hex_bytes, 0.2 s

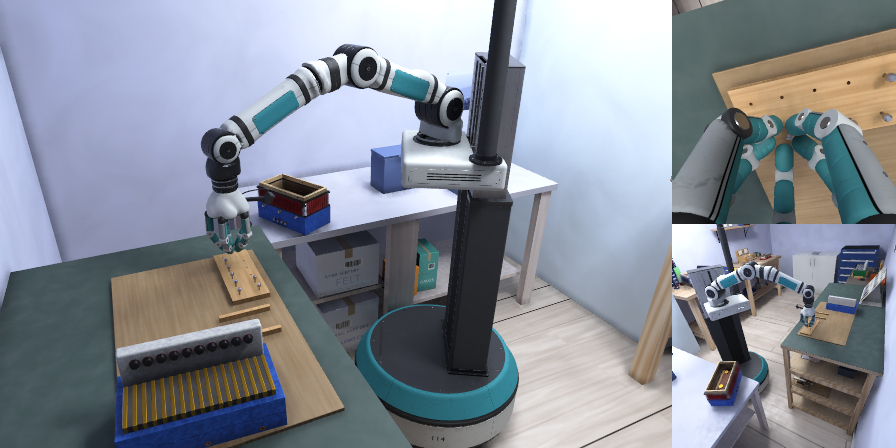R -259 592 1089, 0 100 0, -69 0 -72, 16, tips 0 -16 146, 15 -5 146, 9 13 147, -9 13 147, -15 -5 147. Base. Camera 1510, 0 44 90, 100 1 0

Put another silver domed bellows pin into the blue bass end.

800800800800800800E5D8008008008008008008008008008008008008008008008DB8877FE
